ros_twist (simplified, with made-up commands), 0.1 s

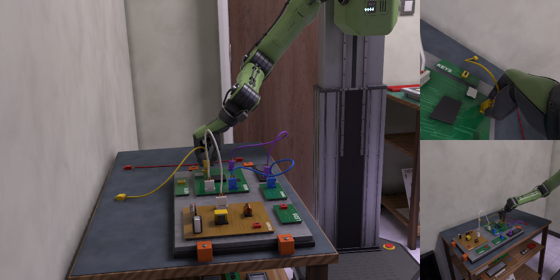R 391 -596 846, -2 -9 -100, -12 -99 9, 6, tips 10 30 125, 16 57 126, 6 45 62, -10 43 56. Base. Camera 1671 -613 1271, -96 3 -27, 4 100 -5

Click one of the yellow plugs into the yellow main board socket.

twist: {linear: {x: 0.000, y: 0.000, z: 0.000}, angular: {x: 0.00, y: 0.00, z: 0.00}}
gripper: {position: 0.000}
thumb: {thumb_x: 0.000, thumb_y: 0.000, thumb_z: 0.000}
index: {index_x: 0.000, index_y: 0.000, index_z: 0.000}
middle: {middle_x: 0.000, middle_y: 0.000, middle_z: 0.000}
ring: {ring_x: 0.000, ring_y: 0.000, ring_z: 0.000}
cmd_vel: {linear: {x: 0.000, y: 0.000}, angular: {z: 0.00}}
